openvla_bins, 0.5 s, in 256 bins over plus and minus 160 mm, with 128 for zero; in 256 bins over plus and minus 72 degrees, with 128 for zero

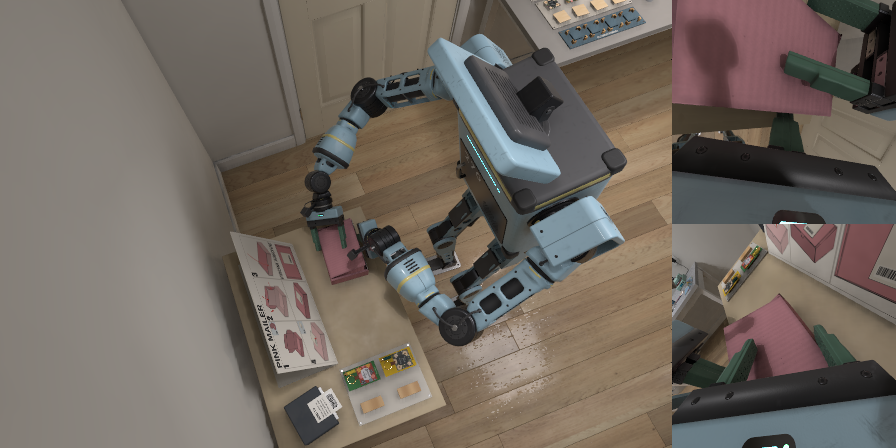R -16 69 1605, 20 96 19, -90 11 42, 80. L 79 41 1614, -28 -3 96, -31 -94 -12, 0. Base. Camera 1576, -5 -38 -92

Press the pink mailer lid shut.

130 130 130 126 116 126 186 133 126 128 128 128 128 0 128 128 128
